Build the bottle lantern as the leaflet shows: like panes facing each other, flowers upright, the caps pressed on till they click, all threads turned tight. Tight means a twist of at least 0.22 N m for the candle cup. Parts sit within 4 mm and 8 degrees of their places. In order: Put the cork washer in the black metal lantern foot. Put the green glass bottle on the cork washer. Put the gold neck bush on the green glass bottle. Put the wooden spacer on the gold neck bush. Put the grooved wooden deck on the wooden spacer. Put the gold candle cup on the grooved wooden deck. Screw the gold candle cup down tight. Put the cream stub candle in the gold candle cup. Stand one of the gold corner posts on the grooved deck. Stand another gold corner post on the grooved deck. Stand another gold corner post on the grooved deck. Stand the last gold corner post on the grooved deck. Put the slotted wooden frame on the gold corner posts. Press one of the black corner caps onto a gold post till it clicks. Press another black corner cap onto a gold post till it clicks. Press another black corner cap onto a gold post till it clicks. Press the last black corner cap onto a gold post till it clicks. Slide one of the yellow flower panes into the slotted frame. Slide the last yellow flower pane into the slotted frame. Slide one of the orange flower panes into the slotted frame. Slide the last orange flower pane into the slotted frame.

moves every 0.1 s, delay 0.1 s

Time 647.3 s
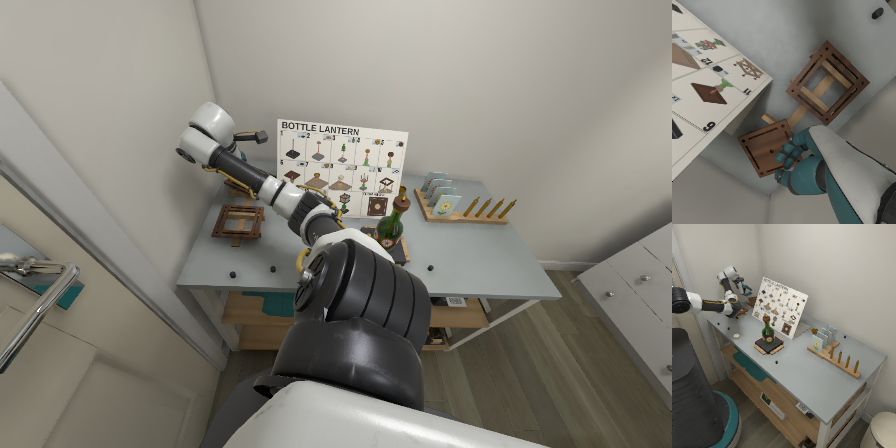C548 R443620410495545589502589455005t515543624i524565625m506562625r490540566l479539560e503601337 E423546

Ri500496500m500495500
Ri500496500m500495500
Ri500495500m500495500
Ri500495500m500495500
Ri500495500m500496500
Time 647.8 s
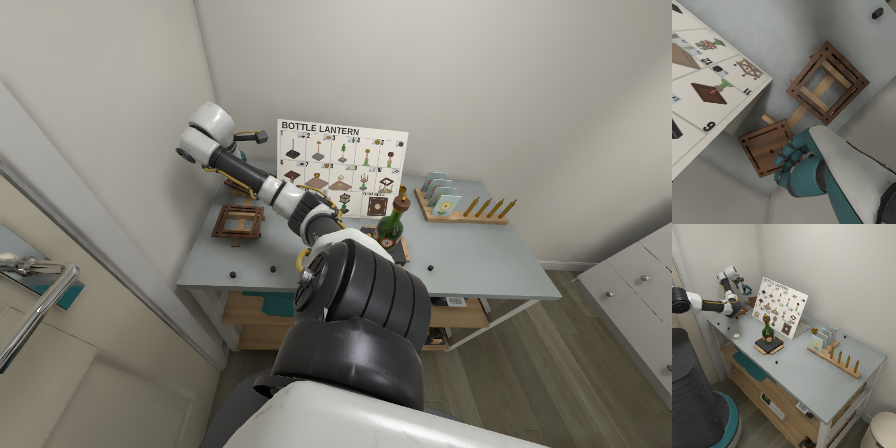C548 R443620410495545589502589455000t515542624i524559625m506555625r490540566l479539560e503601337 E423546

Ri500495500
Rt500498500m500501500
R503498494500503502500t500486500i500512500m500515500
R505500488500507505500t500475500i501524500m500524500
R508501483500512508500t500472500i501528500m500529500
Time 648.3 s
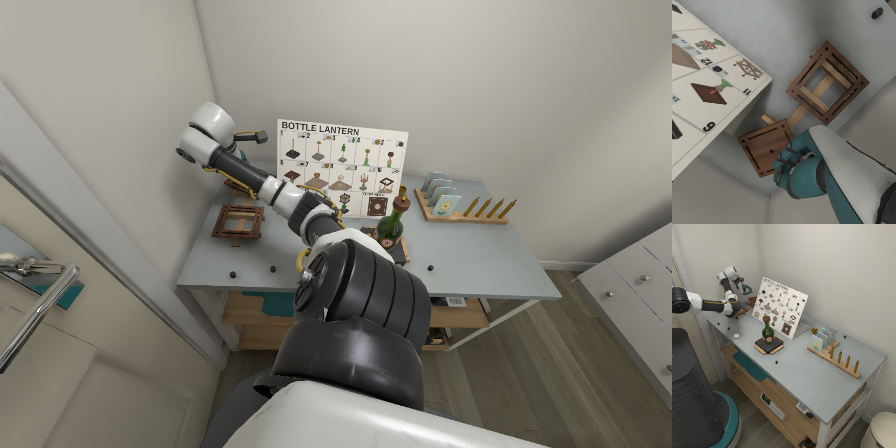C548 R443620409496545589501589455003t515537624i524555626m506555626r490540566l479539560e504601338 E423546

R509502481500516510500i500520500
R509502482499518511500
R507503484499518511500
R506503488500518512500
R504503491500518512500
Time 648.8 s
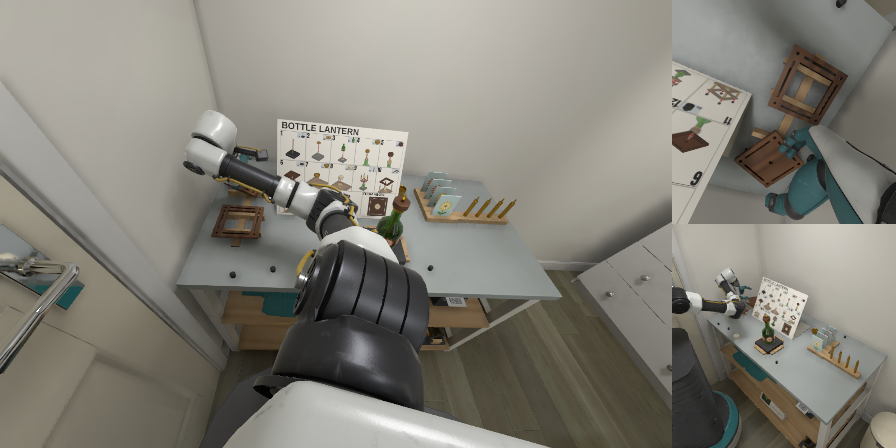C548 R447621401511546588476587457059t515510624i524584626m507584626r490540566l479539560e513599340 E423546

R504503494500518512500
R502503495499518512500
R502503497500518511500
R501502499500518511500
R500503500500518511500
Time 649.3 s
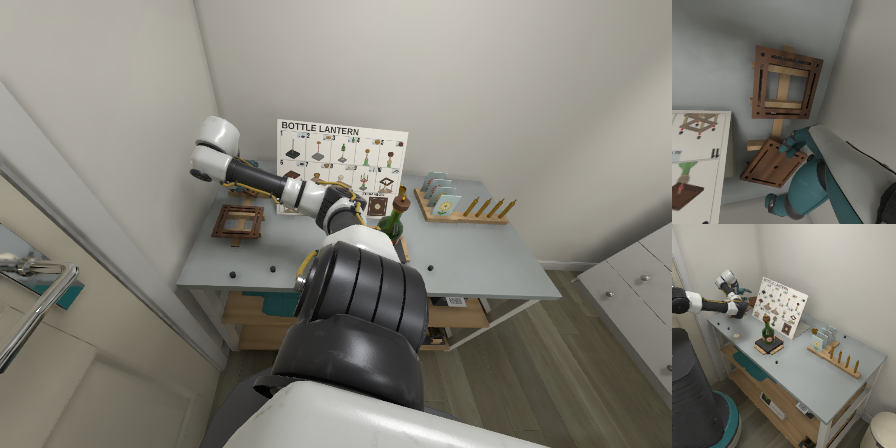C548 R449624399527550582448580468060t515509624i524584626m507584626r490540566l479539560e517597341 E423546

R500502502500518512500
R499502502500518512500
R499501504500518512500
R499502504500518512500
R499502504500517512500
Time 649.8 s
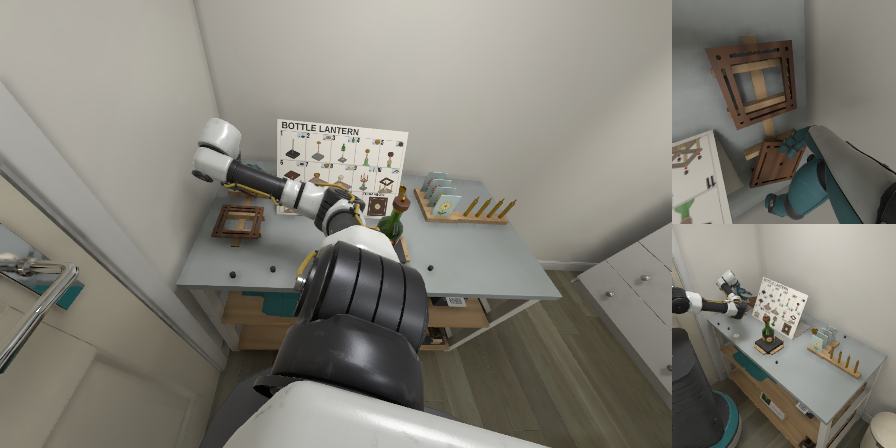C548 R449626400540557571427567487060t515509624i524584626m507584626r490540566l479539560e517598340 E423546

R498501504500517512500
R498501505500518511500
R498501506500518511500
R499502505500518511500
R500500505500518512500
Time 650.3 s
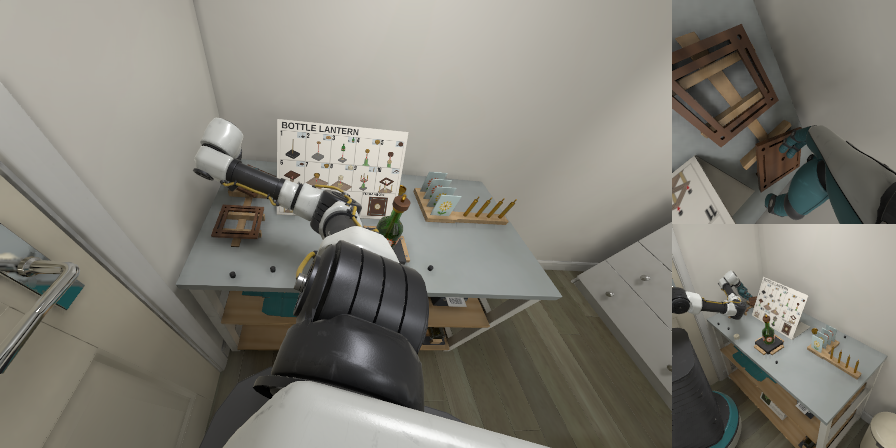C548 R449629402548566558415552510060t515509624i524584626m507584626r490540566l479539560e515599339 E423546

R500501505500518512500
R500501506500518512500
R499501505500517511500
R499501505500517511500
R499501504500518511500
